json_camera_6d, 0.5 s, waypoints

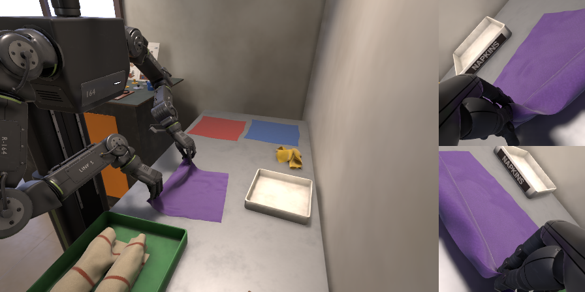R -213 154 801, 0 88 47, 100 0 0, 0, tips 14 32 106, 19 42 106, 5 41 106, -11 39 102, -23 39 92. L -142 53 981, -3 88 48, -89 -24 38, 0, tips 16 -60 95, 18 -71 108, 4 -31 101, -10 -55 102, -24 -56 92. Base. Camera 1383, 3 -88 -48
{"right": {"position": [-0.213, 0.154, 0.801], "rotation": [-0.001, -0.472, 0.881, 1.000, 0.002, 0.002], "gripper": 0.000, "thumb": [0.014, 0.032, 0.106], "index": [0.019, 0.042, 0.106], "middle": [0.005, 0.041, 0.106], "ring": [-0.011, 0.039, 0.102], "little": [-0.023, 0.039, 0.092]}, "left": {"position": [-0.142, 0.053, 0.981], "rotation": [-0.453, 0.413, -0.790, -0.891, -0.245, 0.383], "gripper": 0.000, "thumb": [0.016, -0.060, 0.095], "index": [0.018, -0.071, 0.108], "middle": [0.004, -0.031, 0.101], "ring": [-0.010, -0.055, 0.102], "little": [-0.024, -0.056, 0.092]}, "base": [0.000, 0.000, 0.000]}

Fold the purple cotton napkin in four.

{"right": {"position": [-0.208, 0.166, 0.809], "rotation": [-0.002, -0.477, 0.879, 0.984, 0.158, 0.088], "gripper": 0.000, "thumb": [0.016, 0.064, 0.092], "index": [0.016, 0.026, 0.098], "middle": [0.004, 0.032, 0.101], "ring": [-0.011, 0.039, 0.102], "little": [-0.023, 0.040, 0.092]}, "left": {"position": [-0.142, 0.064, 0.987], "rotation": [-0.467, 0.411, -0.783, -0.872, -0.360, 0.331], "gripper": 0.000, "thumb": [0.015, -0.063, 0.094], "index": [0.018, -0.069, 0.107], "middle": [0.004, -0.030, 0.101], "ring": [-0.010, -0.055, 0.102], "little": [-0.023, -0.056, 0.092]}, "base": [0.000, 0.000, 0.000]}
